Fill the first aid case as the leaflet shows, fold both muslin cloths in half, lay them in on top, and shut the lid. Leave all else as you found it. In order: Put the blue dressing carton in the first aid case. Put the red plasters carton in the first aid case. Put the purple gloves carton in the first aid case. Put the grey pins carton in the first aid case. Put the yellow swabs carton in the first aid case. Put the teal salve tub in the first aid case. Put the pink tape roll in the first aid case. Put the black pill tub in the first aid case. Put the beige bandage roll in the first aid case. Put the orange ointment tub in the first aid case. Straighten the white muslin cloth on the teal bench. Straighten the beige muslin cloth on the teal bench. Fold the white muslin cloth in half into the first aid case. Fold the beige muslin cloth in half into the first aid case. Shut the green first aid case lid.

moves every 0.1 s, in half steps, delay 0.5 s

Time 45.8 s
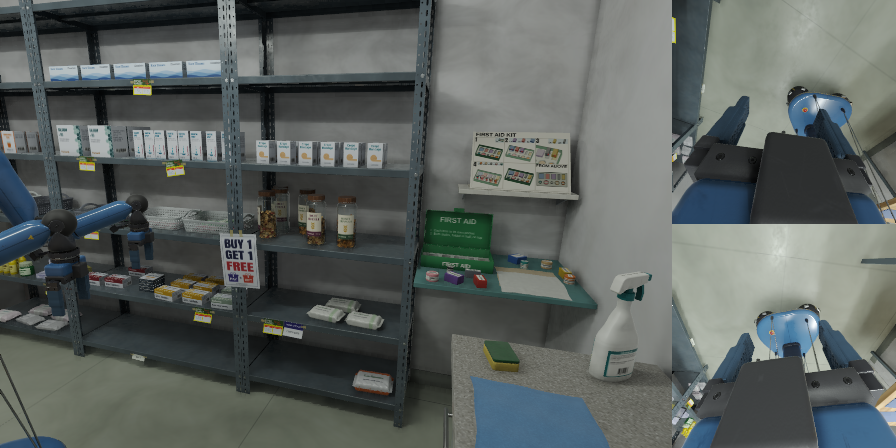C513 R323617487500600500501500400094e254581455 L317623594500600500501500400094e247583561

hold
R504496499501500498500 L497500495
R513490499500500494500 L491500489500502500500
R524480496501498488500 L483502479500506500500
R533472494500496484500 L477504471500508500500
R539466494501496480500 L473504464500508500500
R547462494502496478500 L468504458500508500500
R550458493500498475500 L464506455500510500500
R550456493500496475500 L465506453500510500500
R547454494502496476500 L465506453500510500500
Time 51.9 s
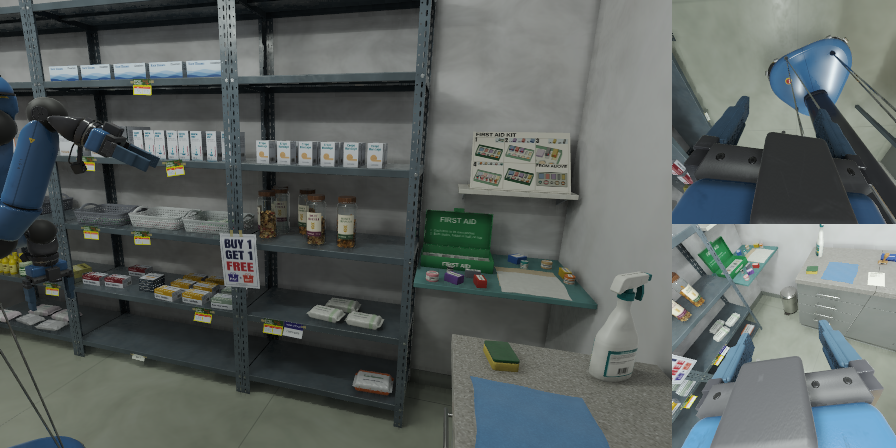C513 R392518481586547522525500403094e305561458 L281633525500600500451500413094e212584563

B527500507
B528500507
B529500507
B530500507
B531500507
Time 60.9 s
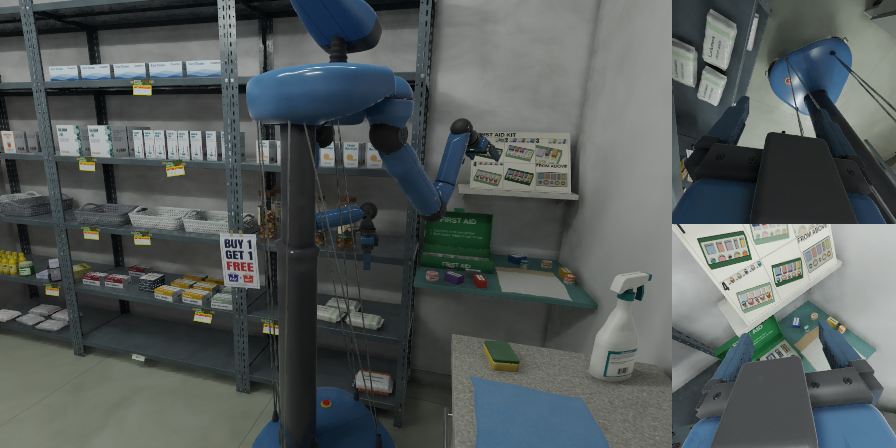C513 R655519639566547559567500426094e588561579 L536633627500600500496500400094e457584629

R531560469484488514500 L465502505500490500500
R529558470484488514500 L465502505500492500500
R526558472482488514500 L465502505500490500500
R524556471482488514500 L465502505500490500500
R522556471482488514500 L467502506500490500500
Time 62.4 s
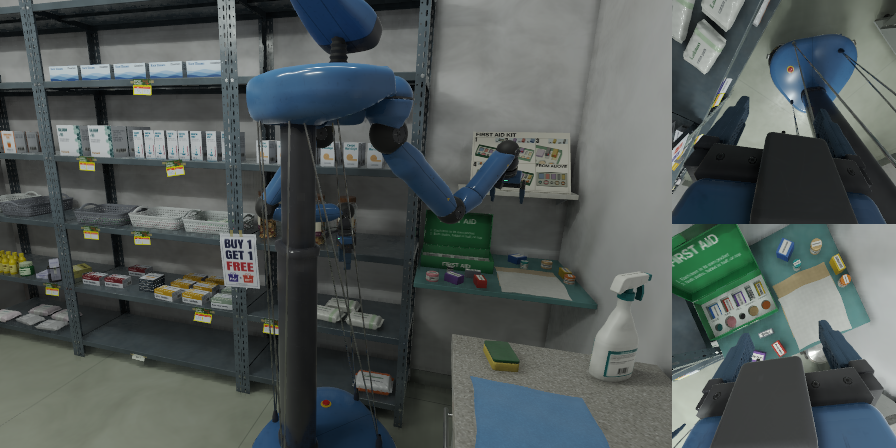C513 R673559620529584545586498448094e601559565 L513634631500600500520500402094e432571623

R511532482486492507500 L474500505500494500500
R508526486488494505500 L481500503502494501500
R505516489491496504500 L487500501
R501508496 L491500502500498500500
hold
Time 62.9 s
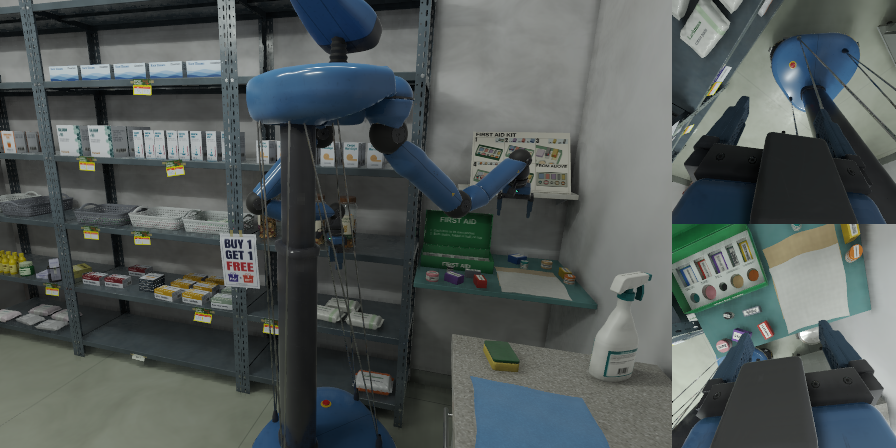C513 R678572613515594530591499459094e605553566 L503635633500600500529500404094e426564612

L500500500
hold
hold
R503508505502502501500
R508518510502504499500
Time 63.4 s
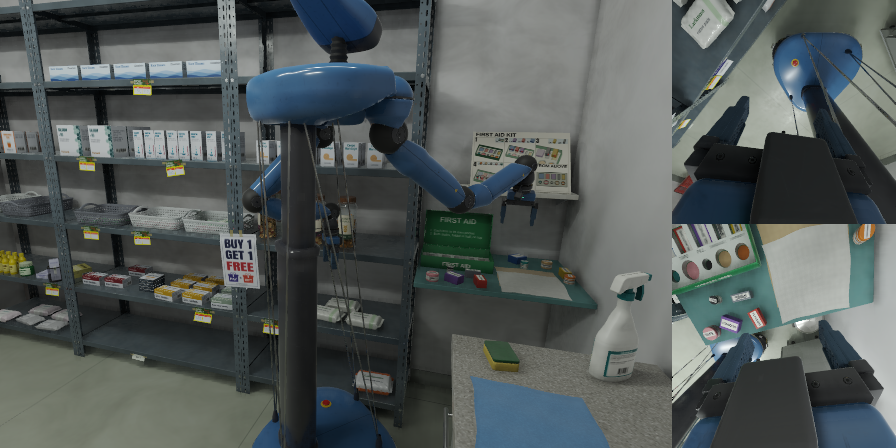C513 R680580609507598519593500464094e607550566 L498635634500600500534500406094e425560602

R512530516505508497500
R515540521507512496500
R518550526508514494500
R519554528510514494500
R521556530510516494500
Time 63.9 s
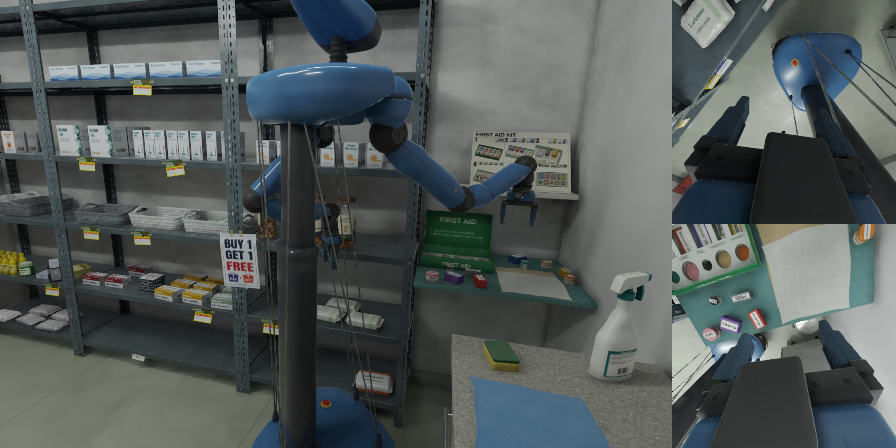C513 R680581610508598520593500464094e607550566 L498635634500600500535500406094e426560602

R521556530510516494500
R520550526510514494500
R517542523508512494500
R514530518505510495500
R509520511505508497500
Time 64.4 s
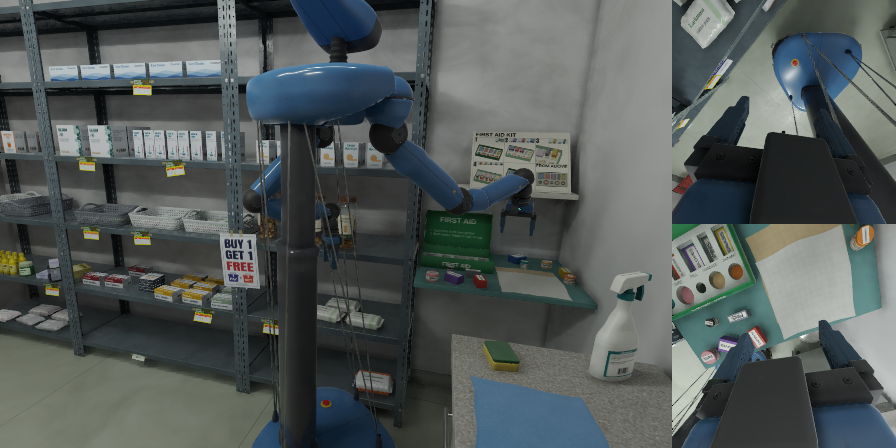C513 R685593616513596525589500454094e606552567 L498635634500600500535500406094e426560602

R505510505
hold
hold
hold
hold
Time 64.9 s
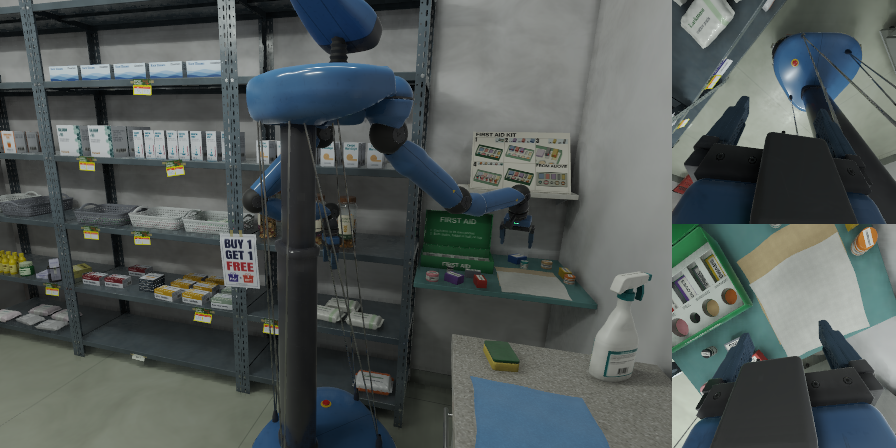C513 R689606623521593530582500443094e606551569 L498635634500600500535500406094e426560602

R499500498
R500500494 B501499502
R498500491500502500500 B502498504
R497500489 B503497505
R496500482500502500500 B503497506
R497500481500504500500 B504496508
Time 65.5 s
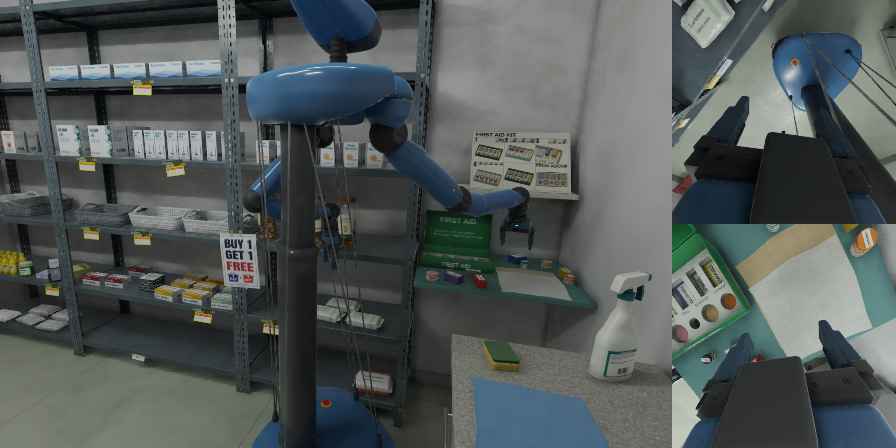C513 R690607623522593531581500442094e606551569 L498635634500600500535500406094e426560602

R495500480500504500500 B504495509
R494498478500504500500 B505495510
R491500471500504500500 B505495512
R492500469500506500500 B506494513
R490502466500506500500 B507492514
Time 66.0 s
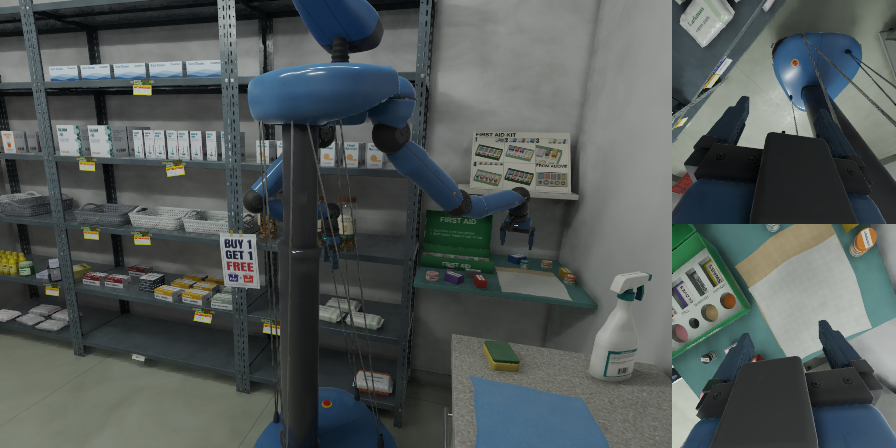C513 R690607623522593531581500442094e606554568 L498635633500600500536500407094e427560601

R491500464500506500500 B508492515
R491500462499506502500 B508492516
R491502458499508502500 B508492517
R487500457500508500500 B509491519
R487500457500508500500 B509490520
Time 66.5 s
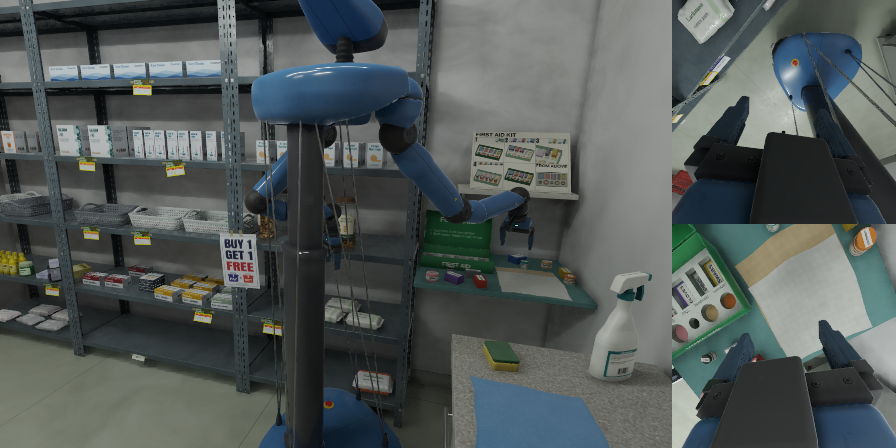C513 R690607623522593531581500441094e606560568 L500635632500600500540500408094e429560597

R488500453500508500500 B509490520
R487500449500508500500 B510489521
R487500449500508500500 B511489521
R487502449498508499500 B511489522
R485502448498510499500 B511489523
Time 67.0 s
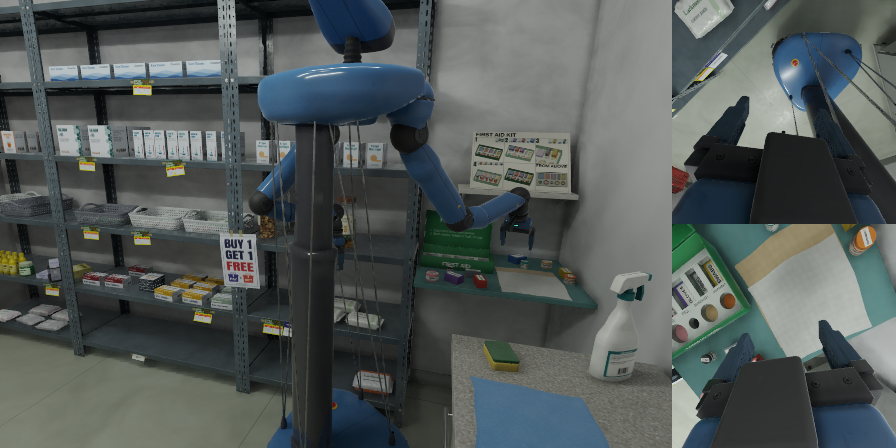C513 R690607623522593531581500441094e608567567 L502635631500600500546500411094e434560591

R483500448499510502500 B511488524
R484500446499510502500 B511488524
R485500442500510500500 B512488524
R485500442500510500500 B512488524
R486500444500508500500 B512488524
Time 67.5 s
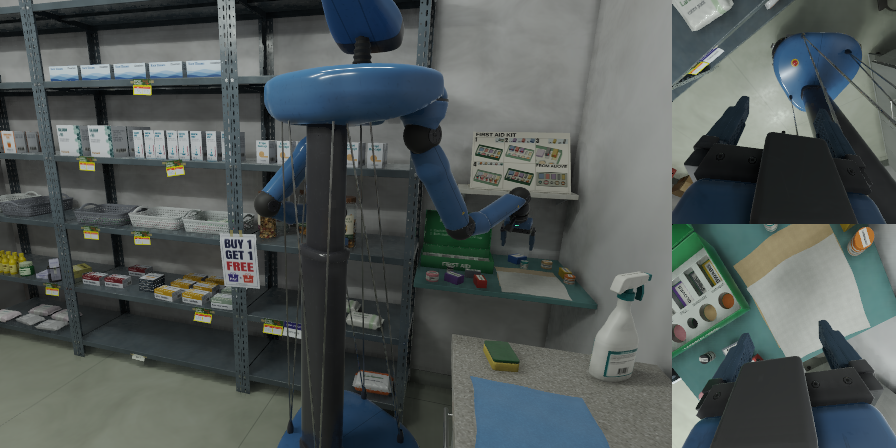C513 R690607622522593531581500441094e610573566 L505635629500600500553500415094e441560584

R485500446500508500500 B512488524
R484500444500510500500 B512488524
R482500443500510500500 B511488524
R484500444498510499500 B511488524
R484500444498510501500 B512488524
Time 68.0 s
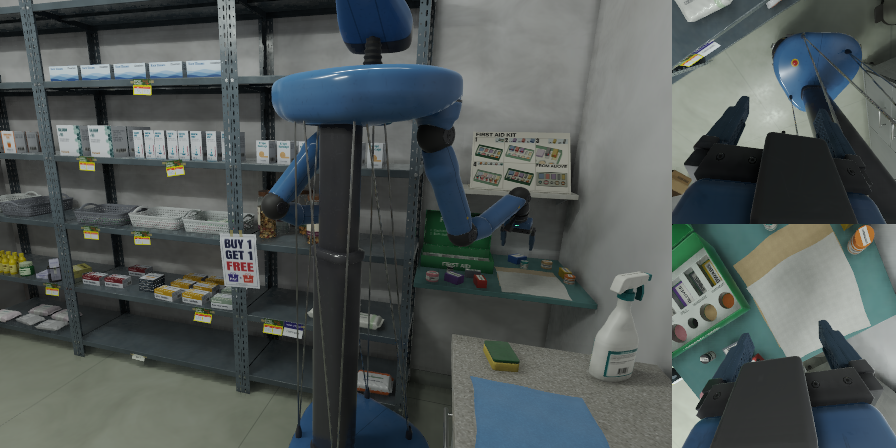C513 R690607622522593530581500441094e612579566 L508635627500600500560500420094e449560576

R485500446499510502500 B512488524
R485502448500510500500 B511489523
R485502448500508500500 B510489522
R485498448500508500500 B510489522
R484498450500508500500 B510489522
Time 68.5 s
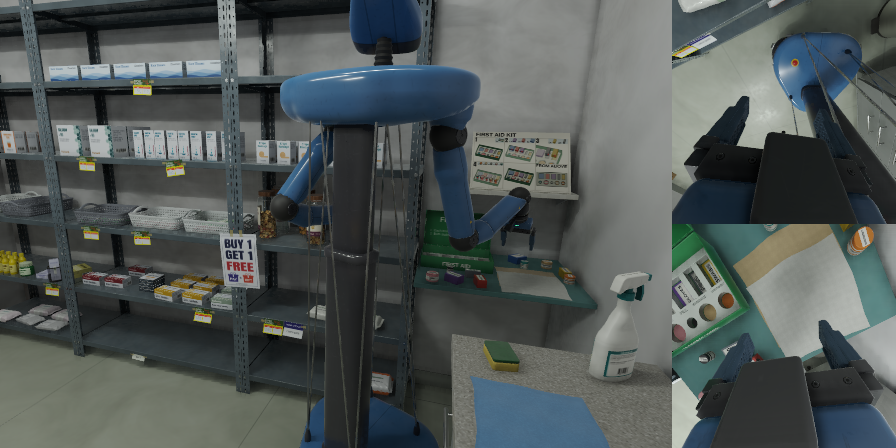C513 R690607622523593531581500441094e614584566 L512635626500600500567500426094e458560570

R486500453500508500500 B510490520
R487500455500508500500 B510490519
R489500458498508499500 B509491519
R490500460498508499500 B509491518
R490500462500508500500 B508492517
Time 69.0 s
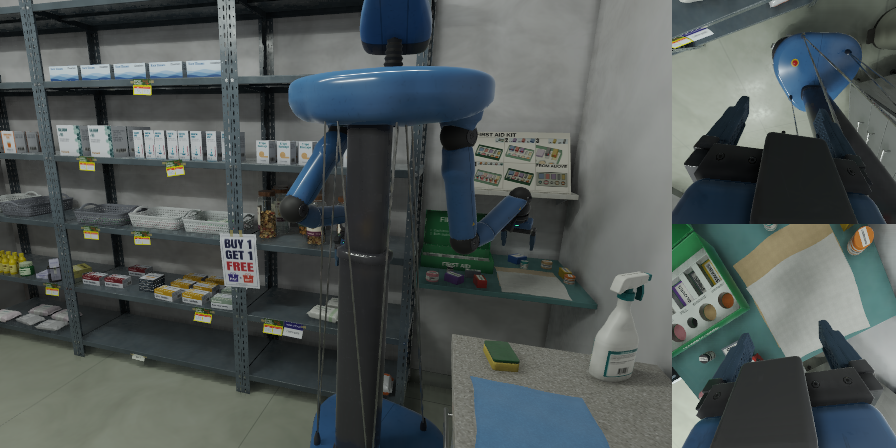C513 R690607622522593531581500441094e615587567 L516635625500600500574500433094e466560564

R489500464500506500500 B507492516
R489500466499506502500 B507493514
R492498469500506500500 B507493513
R493500473500504500500 B506494512
R494500478500504500500 B505494511
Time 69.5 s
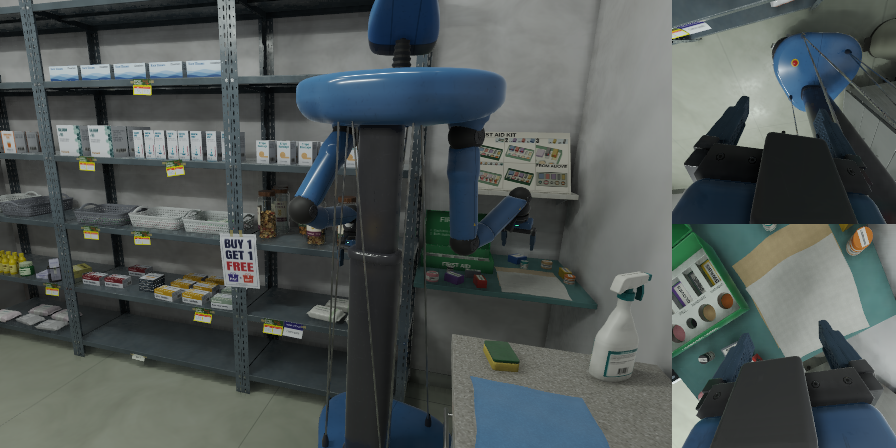C513 R691607622523593530581500441094e615588568 L520635624500600500579500439094e474560560

R494500478 B504495509
R495500480498504499500 B504496508
R495498482 B503497507
R495500488500502500500 B502497506
R498500493 B502498504
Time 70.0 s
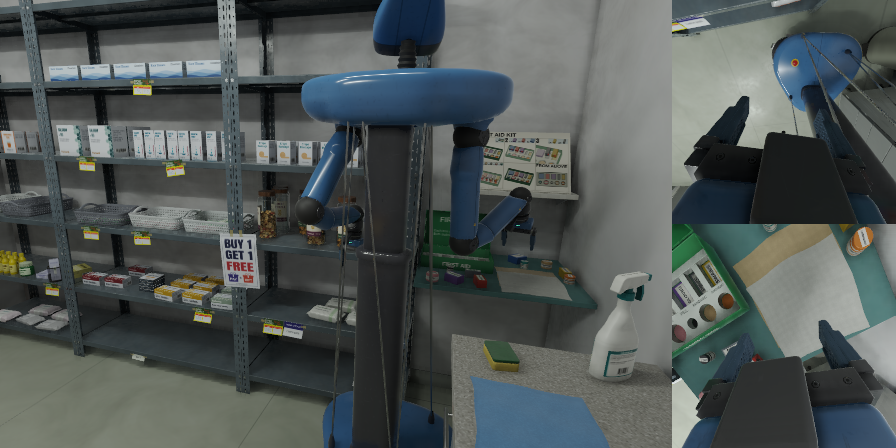C513 R691607622522593531581500441094e615589569 L522635624500600500582500443094e480560557

R499500496 B502499502
R499500498
hold
hold
hold
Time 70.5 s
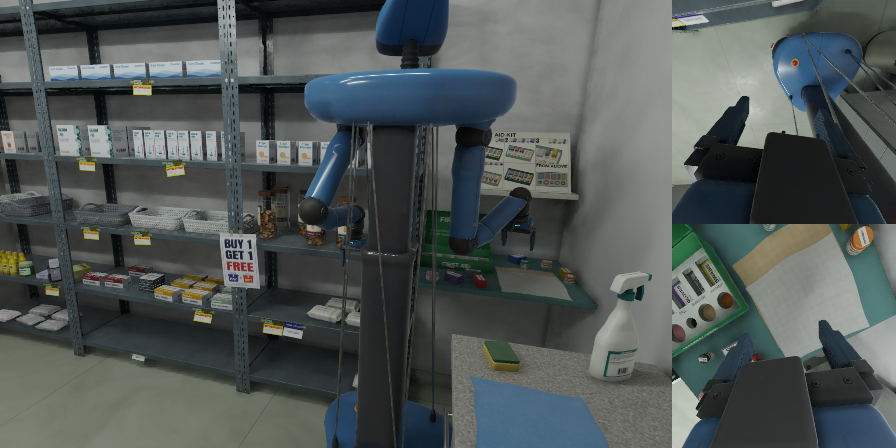C513 R691607622522593530581500441094e615589570 L523635624500600500584500445094e483560556

R500508500e500508500 L500508500e500508500
R500524500e500524500 L500522500e500524500
R500538500e500538500 L500536500e500538500
R500542500e500542500 L500542500e500542500
R500538500e502542501 L500540500e500542500
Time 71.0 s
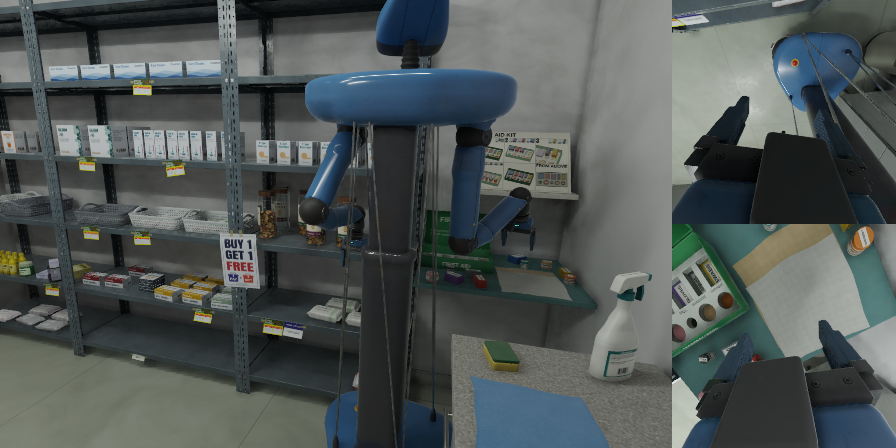C513 R691607622522593530581500442094e615589570 L523635624500600500584500445094e484560556

R500528500e502532501 L500530500e500532500
R500512500e502516501 Le500514500
L500502500
hold
hold
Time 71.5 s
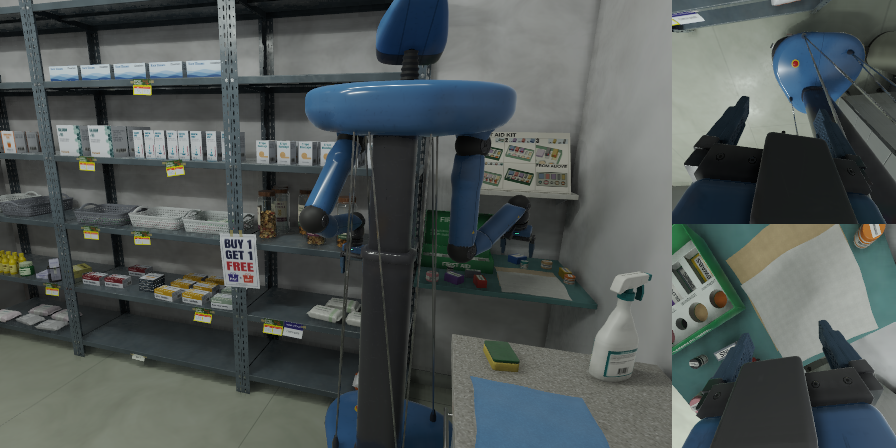C513 R691616622522593530581500442094e615596570 L523644624500600500584500445094e484568556

hold
R506502510500502500500
R513506522500506500496
R519508536500508500500
R527512547500510500493
R532514556500514500500
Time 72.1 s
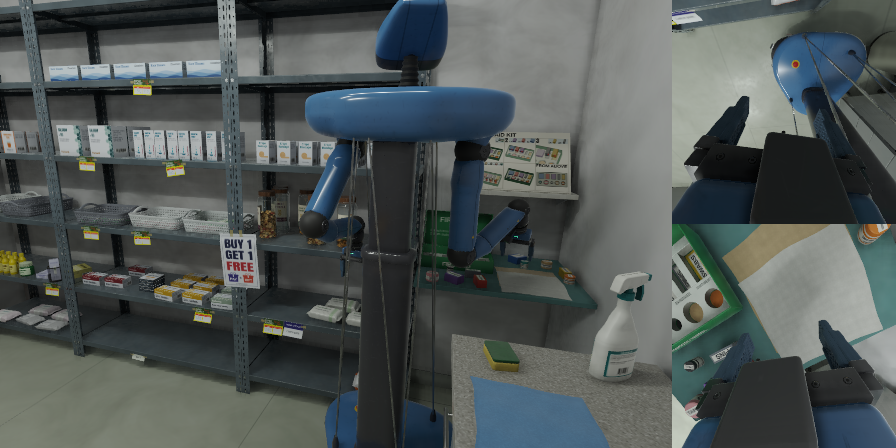C513 R691618622522593530581500441094e615600570 L523646624500600500584500445094e484572556

R535514563500516500495
R536514568500516500500
R538516568500516500497
R538516568502516499500
R536514566502516499497
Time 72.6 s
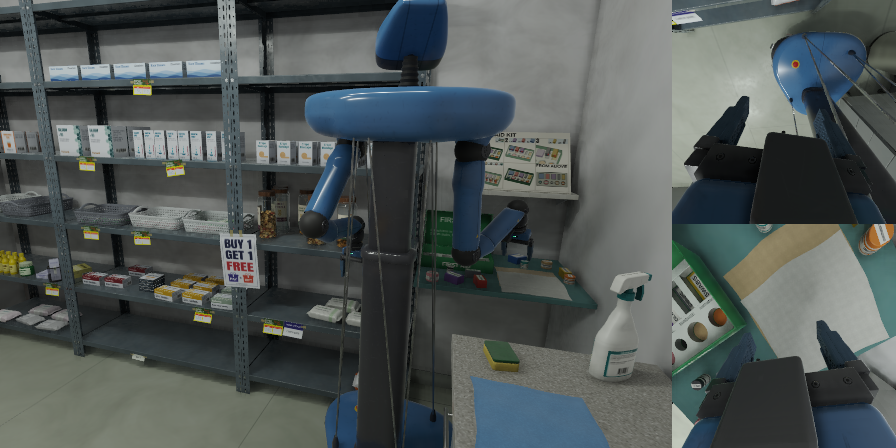C513 R696621631524593529577500436087e620600573 L523646624500600500584500445094e484572556

R534512565500516500500
R534512567500516500500
R536514568500514500500
R536514568500514500500
R533512569502514501500
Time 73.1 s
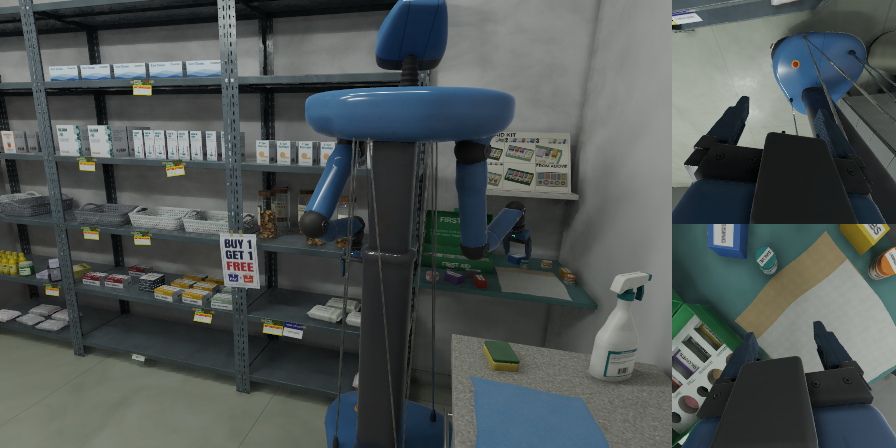C513 R705625647528593525567500426080e631598584 L523646624500600500584500445094e484572556

R531510569502514501500
R531510569500514500500
R532510567500514500500
R527510561500512500500
R525508552500510500500
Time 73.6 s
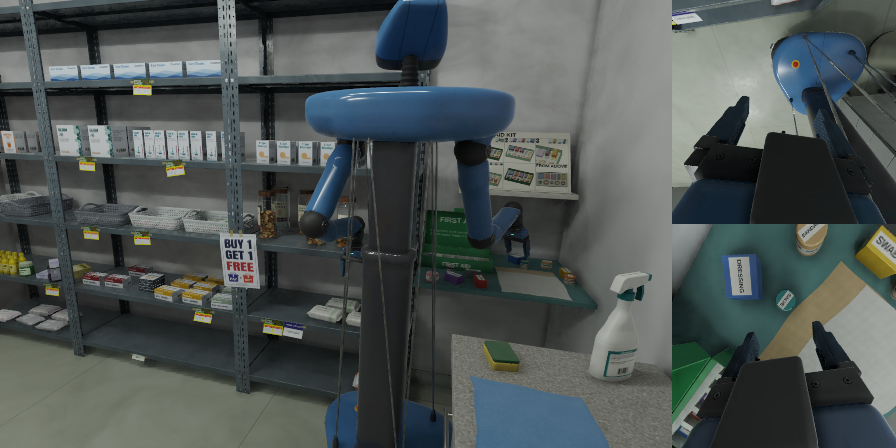C513 R716629668531593520554500416077e642591598 L523646624500600500584500445094e484572556

R518506540500508500500
R511502528
R507500514502502501500
hold
hold
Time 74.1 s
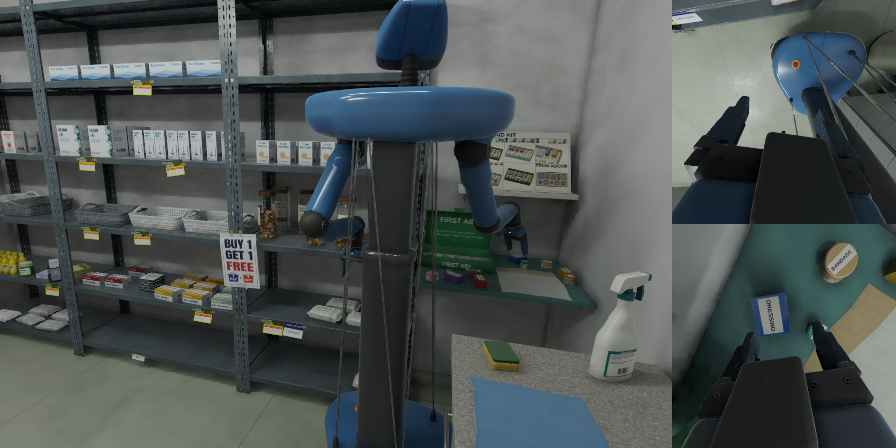C513 R723632684533593516543500410077e653580614 L523646624500600500584500445094e484572556

hold
R502506501
R504514501
R506520502498498499500
R508526502
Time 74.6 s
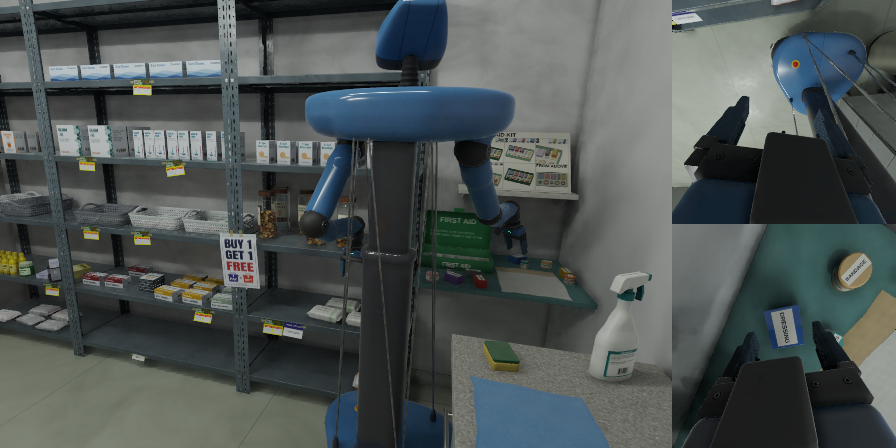C513 R726633691533593515539500408077e657573621 L523646624500600500584500445094e484572556

R510528503500498500500
R510528503
R508520502
R504514501
R502508501500498500500
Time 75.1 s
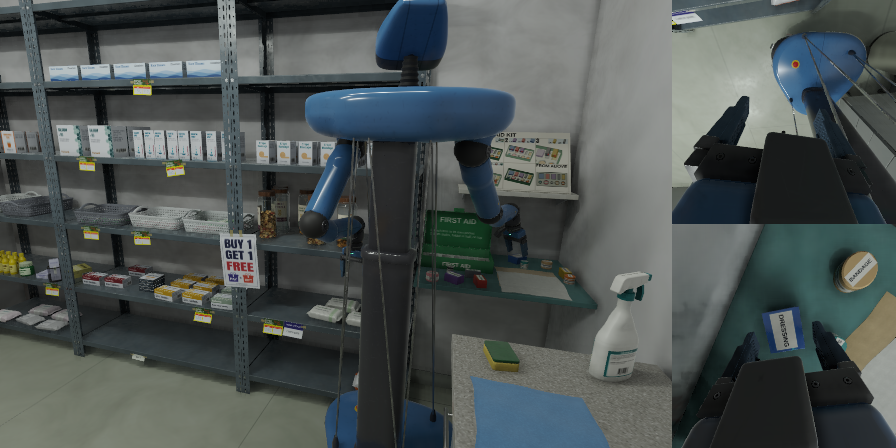C513 R727637691533593514540500408077e657572621 L523646624500600500584500445094e484572556

R500500500
hold
R498500499500500500497
hold
hold
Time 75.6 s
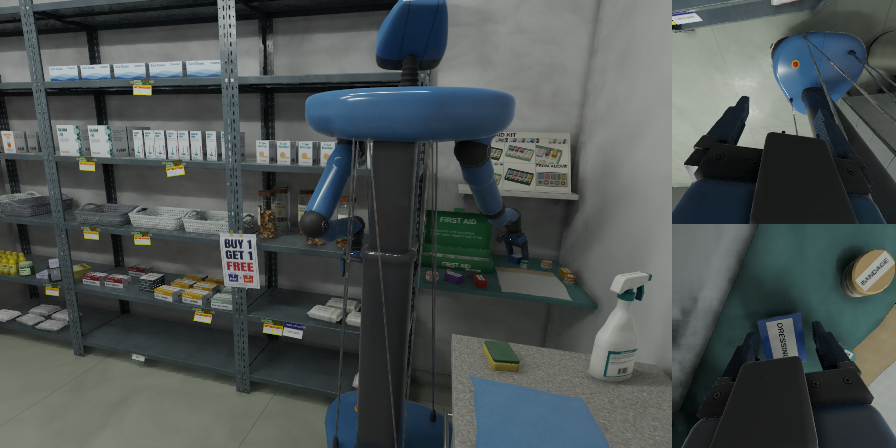C513 R729643692533593514541500409077e660567624 L523646624500600500584500445094e484572556

hold
R500500500500500500497
hold
R500498500500500500497
hold
R500500500500500500497
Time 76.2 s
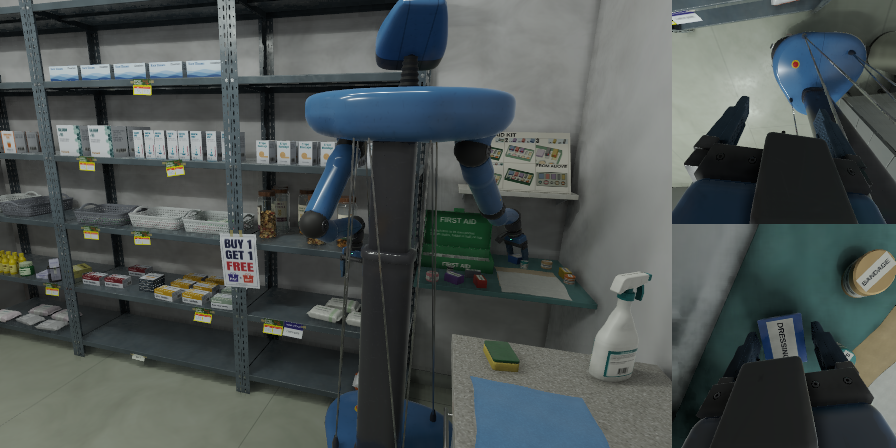C513 R729643692532593515542500409074e660567624 L523646624500600500584500445094e484572556

hold
R500498500500500500497
hold
R500500500500500500497
hold
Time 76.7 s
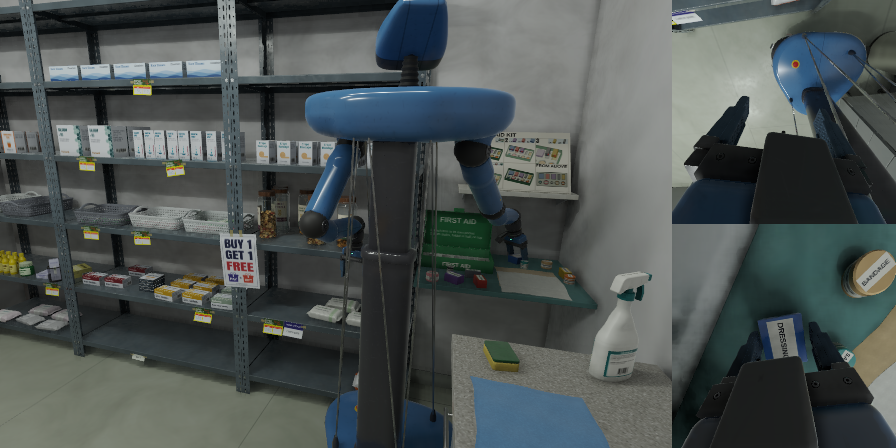C513 R729643692532593515542500409068e661567624 L523646624500600500584500445094e484572556

R500500500500500500497
hold
R501500498500500500497
hold
R500498500500500500497
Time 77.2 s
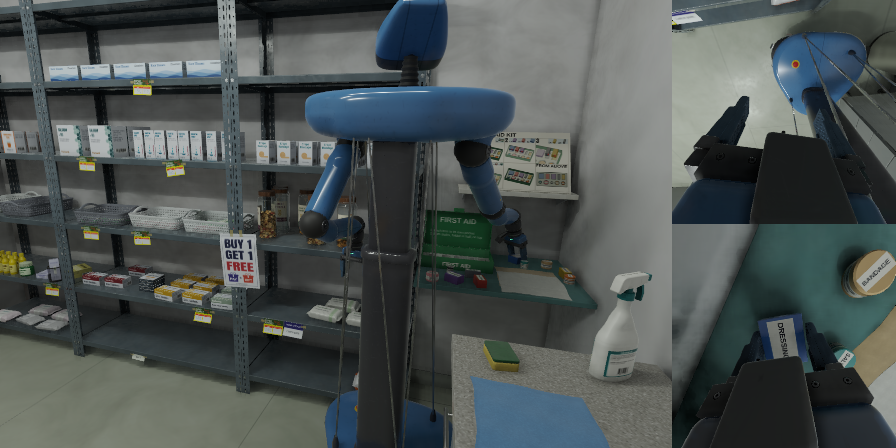C513 R729643692532593515542500409059e661567624 L523646624500600500584500445094e484572556

hold
R500498500501500498497
hold
R500500500500500500500
hold
hold
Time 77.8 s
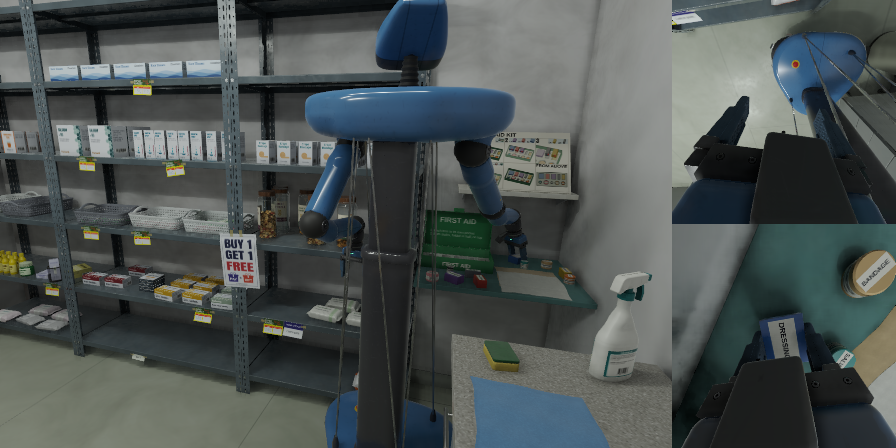C513 R729643692532593515542500409055e661567624 L523646624500600500584500445094e484572556

R496486499
R489474495500498500500
R481466485500494500500
R472460472500490500500
R462460457500482500500
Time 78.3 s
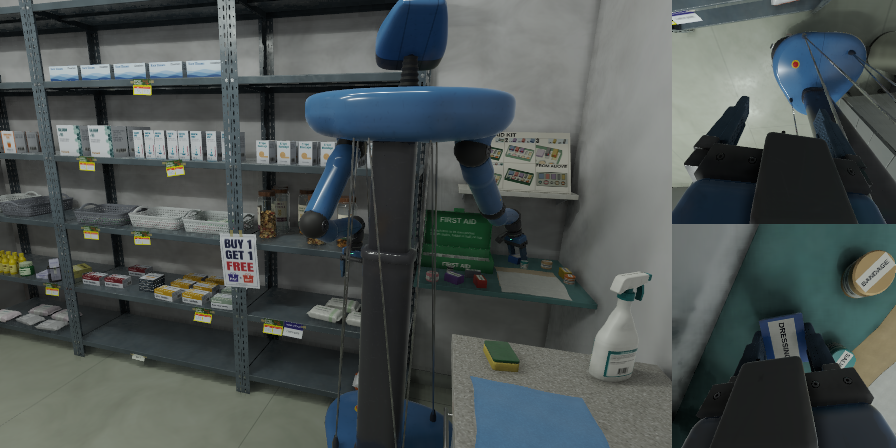C513 R729643692533593515542500409055e660567624 L523646624500600500584500445094e484572556

R453466444500476500500
R451470437499472502500
R450472439499470502500
R449476451500470500500
R447482465498470499500
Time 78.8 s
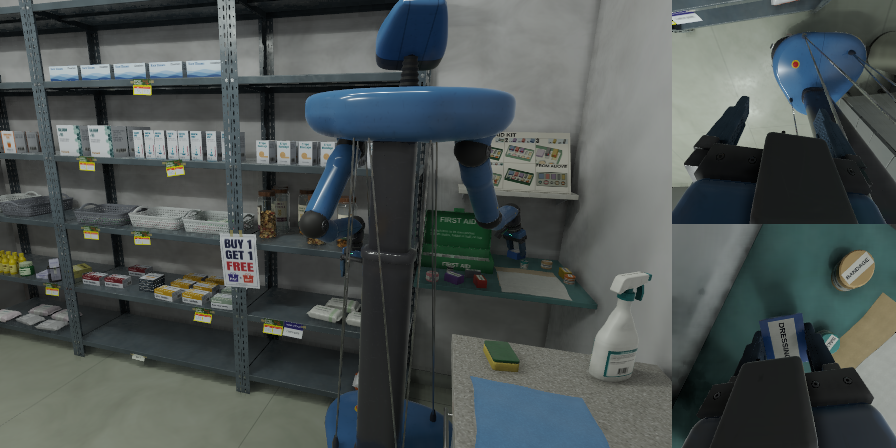C513 R724634688532593517547500412055e655576618 L523646624500600500584500445094e484572556

R446488479498470499500
R443492487499470502500
R442492491499470502500
R444492493500470500500
R439494496500474500500
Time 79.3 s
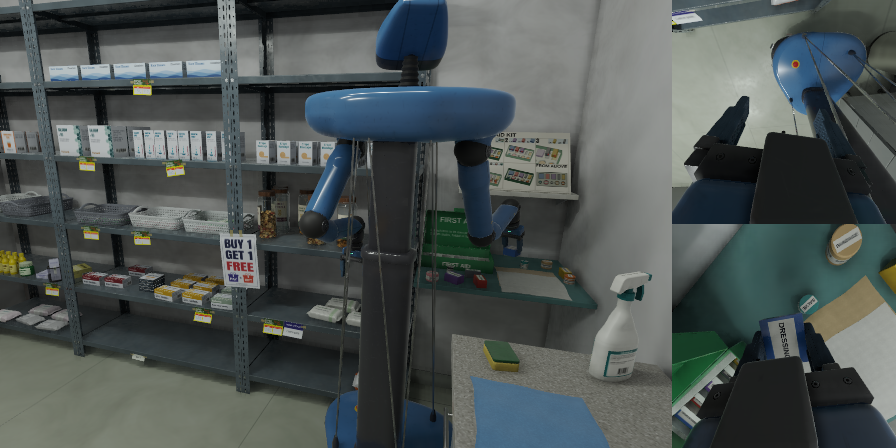C513 R710626673526593525569500428055e644590601 L523646624500600500584500445094e484572556

R435496503500478500500
R427496516499484502500
R421498522499490502500
R417500525500492500500
R416500527500492500500
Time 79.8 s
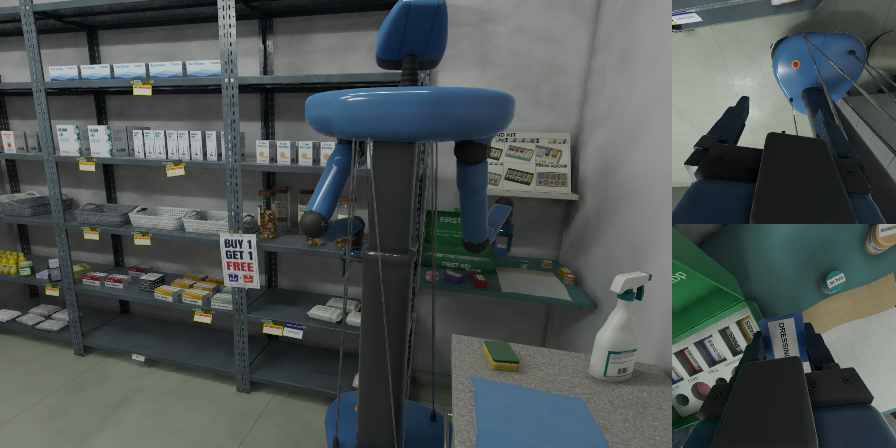C513 R695624669518593531587500450055e636595594 L523646624500600500584500445094e484572556

R418500528500494500500
R416500527500494500500
R416498527499492502500
R418498528499492502500
R418498528502494501500
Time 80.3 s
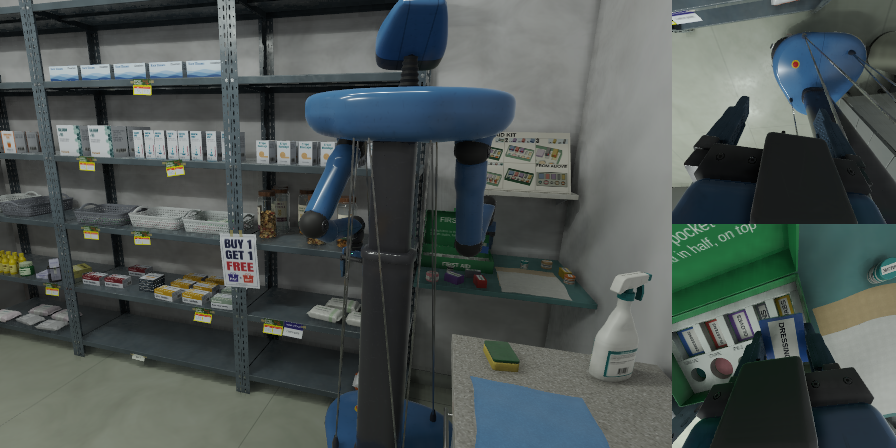C513 R676623674515593533592500461055e628597591 L523646624500600500584500445094e484572556

R418500528502494501500
R417502531500492500500
R422504535500494500500
R431510541499496502500
R442520545
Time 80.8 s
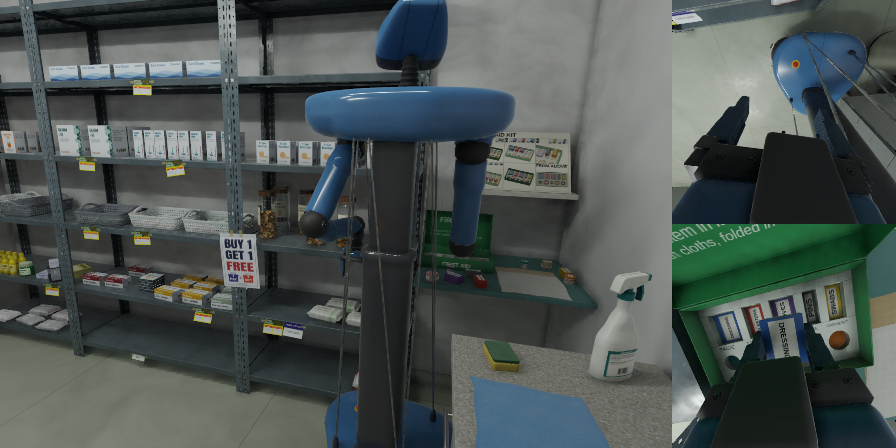C513 R653623681512593533594499467055e622597591 L523646624500600500584500445094e484572556

R461532537
R479542523
R491538512
R497530505
R500518500
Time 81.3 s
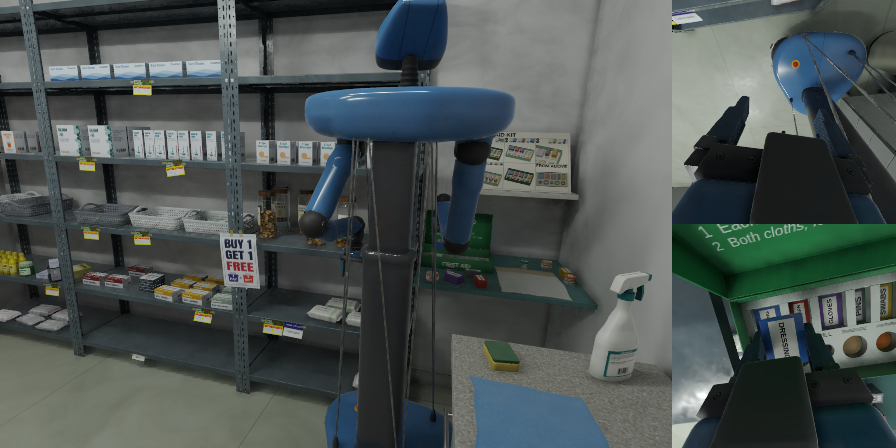C513 R630625692511593534596499472055e618596596 L523646624500600500584500445094e484572556

hold
hold
hold
R498500501
R496504501
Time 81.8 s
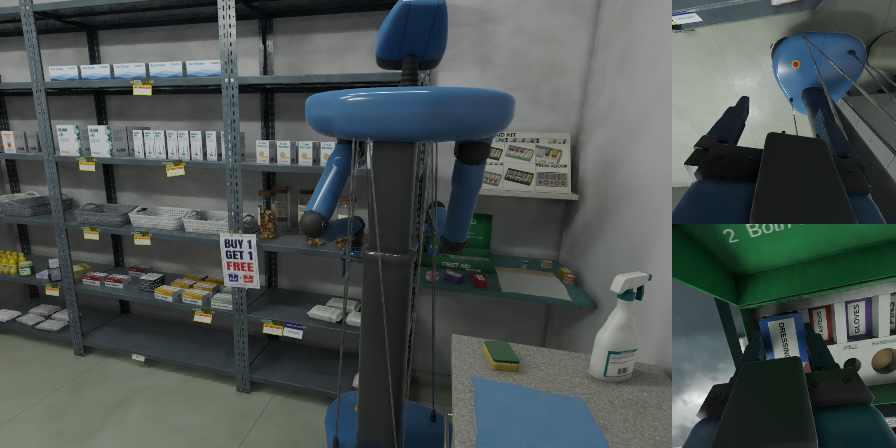C513 R625635697510593534596500472055e617595599 L523646624500600500584500445094e484572556

R494506500500498500500
R496510501
R498510501
R500510500
R500510500
R500512500
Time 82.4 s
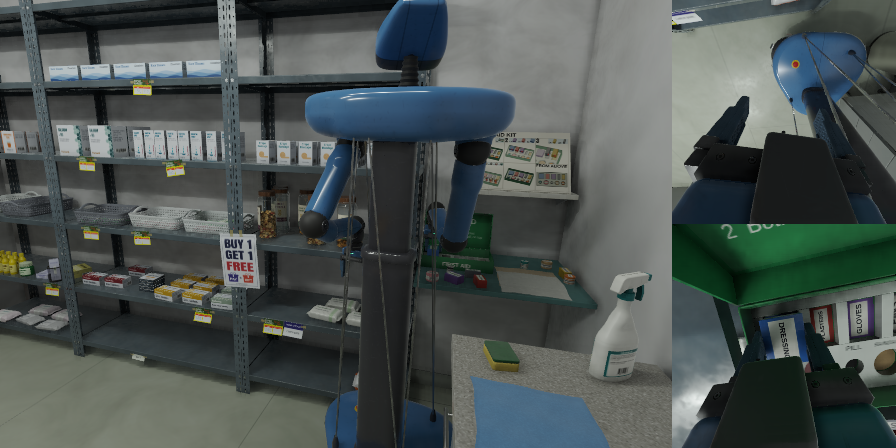C513 R625635697510593534596500472055e617595598 L523646624500600500584500445094e484572556

R500498500
R501498498
hold
hold
hold
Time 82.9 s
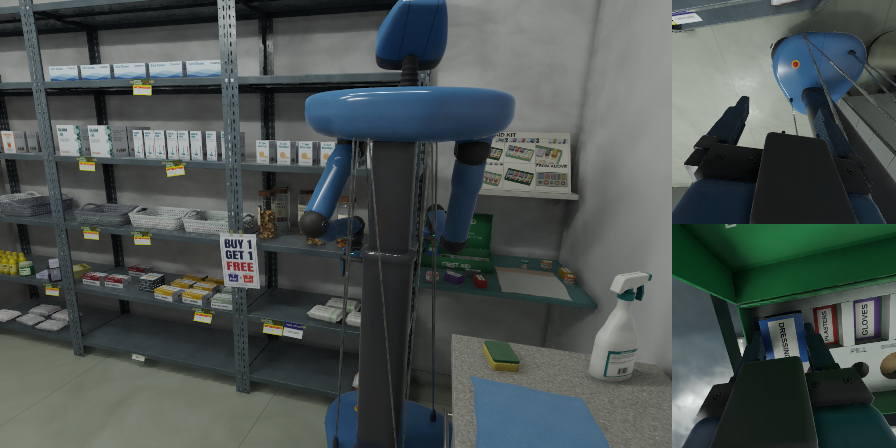C513 R624638697510593534596500473055e616596598 L523646624500600500584500445094e484572556

hold
hold
R501496502
hold
R499498502
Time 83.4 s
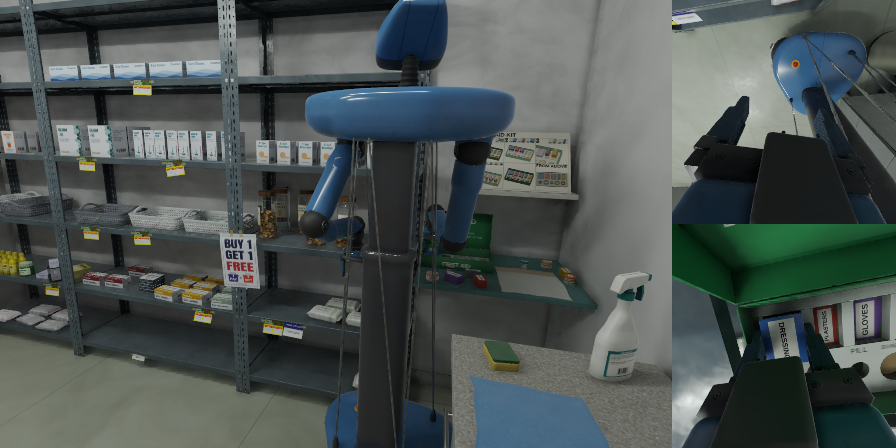C513 R624638697510593534596500473055e616596598 L523646624500600500584500445094e484572556

R499502502
R500506500
R500510500
R500512500
R500512500
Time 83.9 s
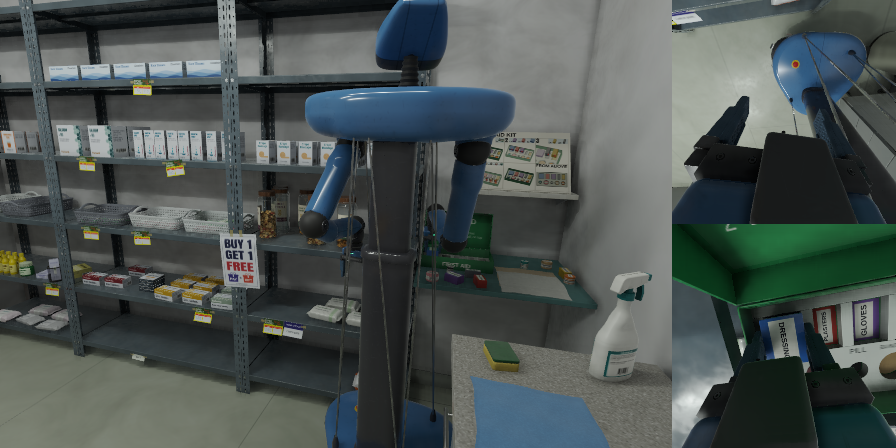C513 R624637698510593534596500473055e616595598 L523646624500600500584500445094e484572556

R501512498
R500508500
hold
R500500500
hold
